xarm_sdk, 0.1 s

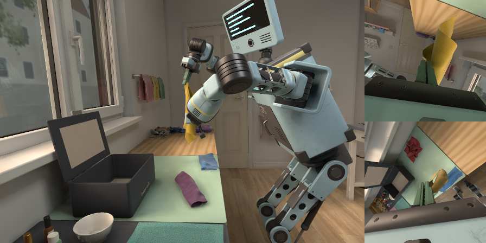R 517 -35 433, 36 11 -93, -52 -80 -30, 2. L 461 20 235, 7 -97 -23, 100 7 -1, 2. Base. Camera 396 1146 389, 12 -98 -14, -99 -12 -5
right.set_servo_cartesian([517.5, -35.4, 432.8, -161.9, -13.3, -37.5])
right.set_gripper_position(14)
left.set_servo_cartesian([461.3, 20.0, 235.0, -178.3, 76.6, 95.7])
left.set_gripper_position(15)
base.move(0.0, 0.0, 0.0)

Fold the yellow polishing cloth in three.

right.set_servo_cartesian([515.5, -44.6, 423.0, -164.8, -13.3, -44.8])
right.set_gripper_position(0)
left.set_servo_cartesian([459.3, 34.6, 238.2, -178.8, 70.7, 95.3])
left.set_gripper_position(19)
base.move(0.0, 0.1, 0.0)
